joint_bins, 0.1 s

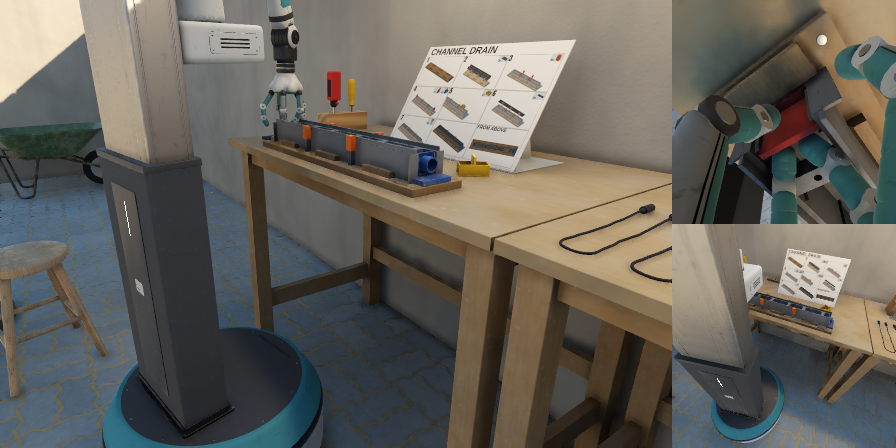R joints -23 36 127 5 18 121, 420 164 928, -2 2 -100, -20 -98 -1, 20, tips 0 -18 147, 60 -20 147, 10 16 147, -10 14 147, -60 -20 147. Torso joints 823. Base. Camera -463 -1005 1100, 64 69 -34, 73 -69 -1

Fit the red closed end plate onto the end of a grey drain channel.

128 127 128 128 129 128 31 128 128 128 128 128 128 128 128 128 128 128 128 128 128 128 128 128 128 128
